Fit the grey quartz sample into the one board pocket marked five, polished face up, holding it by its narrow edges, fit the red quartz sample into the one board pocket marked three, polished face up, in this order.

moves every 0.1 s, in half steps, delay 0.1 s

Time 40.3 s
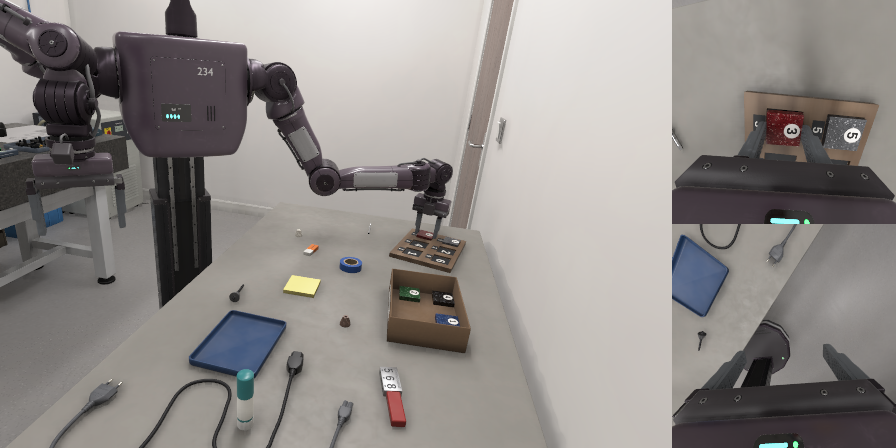C521 R394577422500600500412500452110e327475435 L584627570499600503590502457049e496580553

L498502502
hold
hold
hold
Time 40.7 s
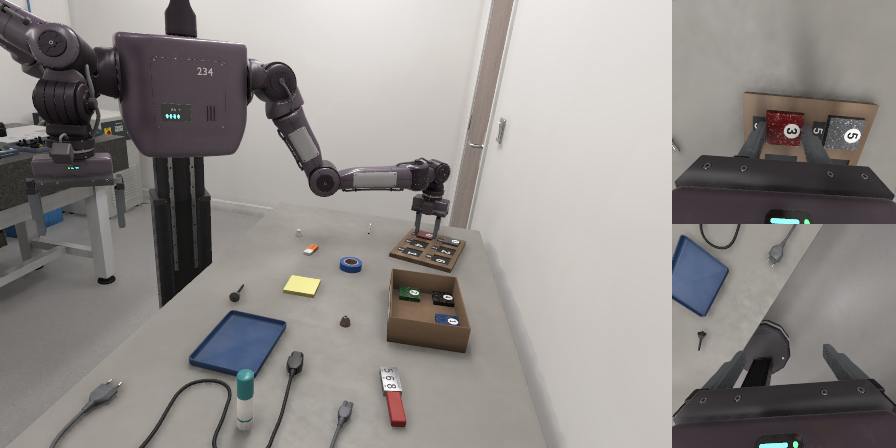C521 R394577421500600500412500452110e327475435 L584627570500600500590500456049e496580552

L498500502498500500517
hold
L498502500500500500500
hold
hold
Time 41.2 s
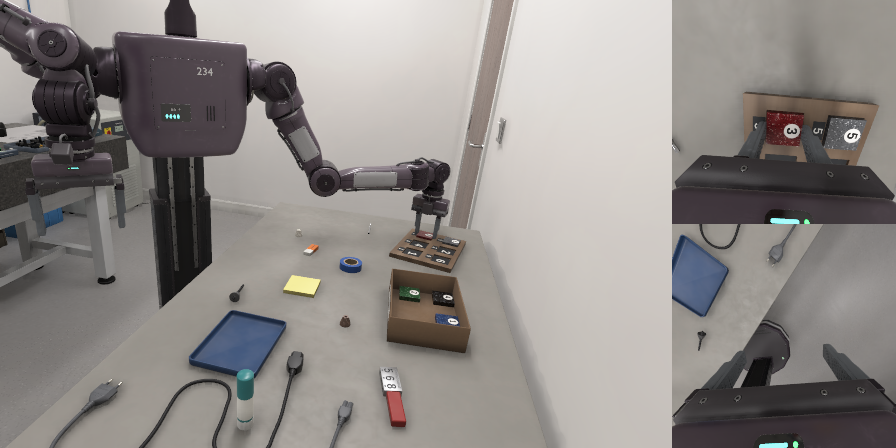C521 R394577422500600500412500452110e327475435 L584628570500600500590500456057e496580552

hold
hold
hold
L498492502
L496482502
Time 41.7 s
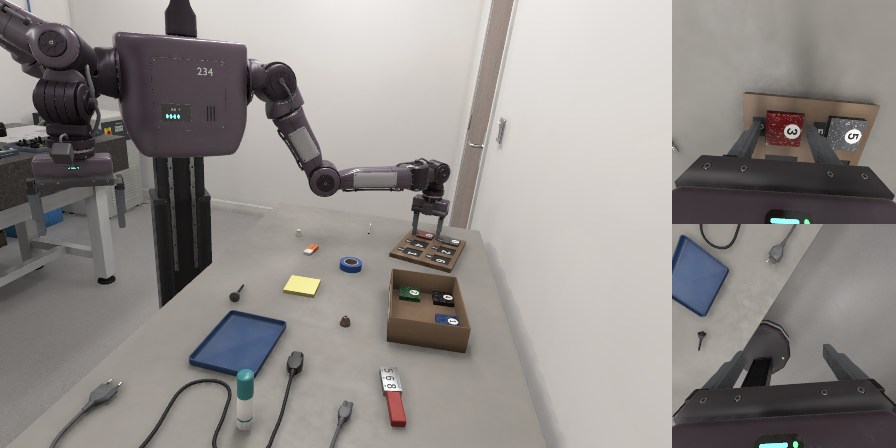C521 R394577422500600500412500452110e327475435 L584627570500600500590500456066e496580552

L496462500
L496442500
L492428499
L488424497
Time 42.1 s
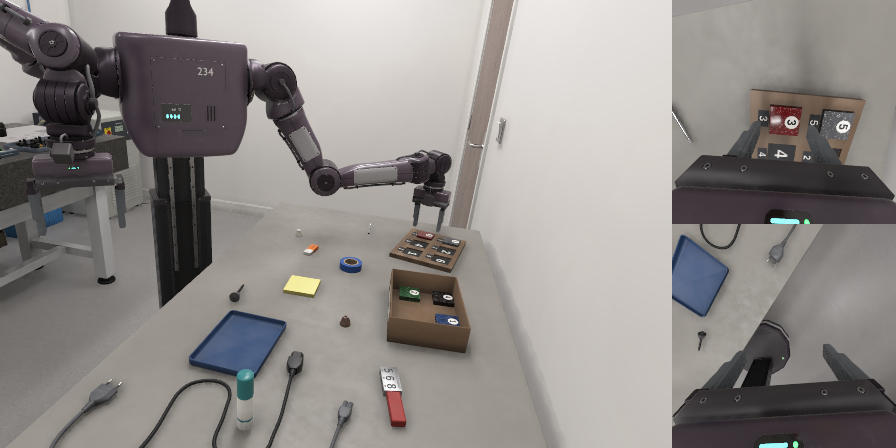C521 R394577422500600500412500452110e327475435 L583616570500600500590500457066e496579554

L488438497
L490462499
L494480500
L496488500
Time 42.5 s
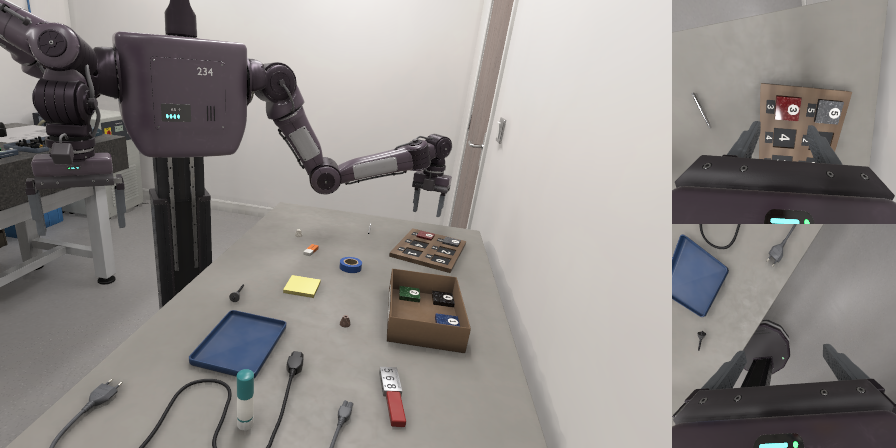C521 R394577422500600500412500452110e327475435 L581607569500600500590500456066e497579556

L498492500
hold
hold
hold
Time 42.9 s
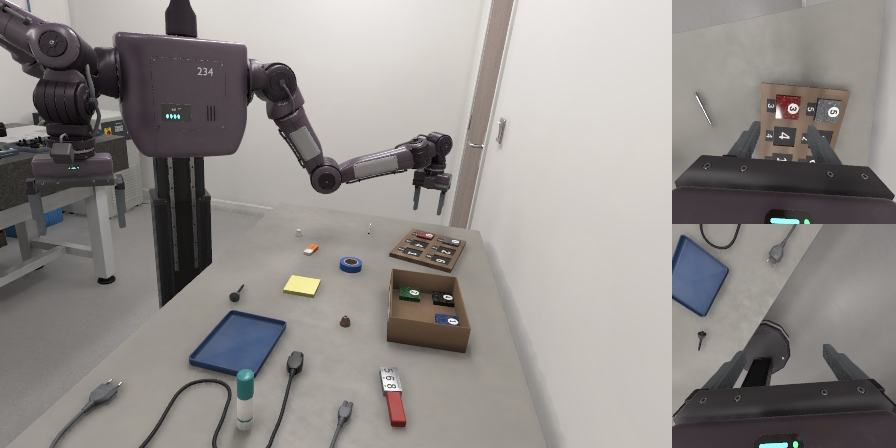C521 R394577422500600500412500452110e327475435 L581606569500600500590500456066e497579556

hold
hold
hold
hold
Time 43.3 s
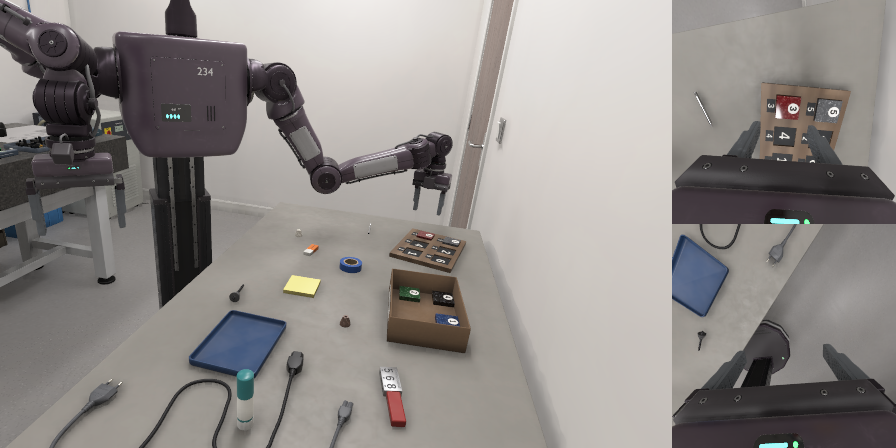C521 R394577422500600500412500452110e327475435 L581606569500600500590500456066e497579556

hold
hold
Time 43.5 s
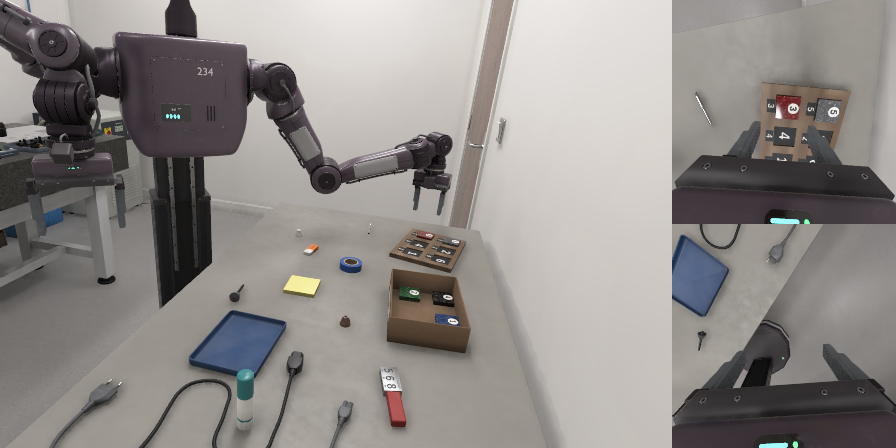C521 R394577422500600500412500452110e327475435 L581606569500600500590500456066e497579556

hold
hold
hold
hold
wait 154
done
